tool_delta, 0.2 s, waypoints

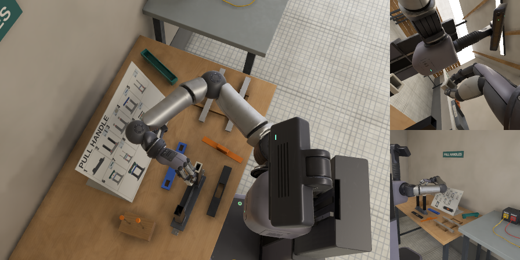R -6 1047 272, 41 75 -51, 72 -61 -32, 16, tips 12 25 105, 19 54 107, 4 55 106, -9 34 56. Base. Camera 1349, 1 93 37, 100 -1 0

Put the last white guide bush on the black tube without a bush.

R442483542523514479486t504526490i498484495m500493497r500500500
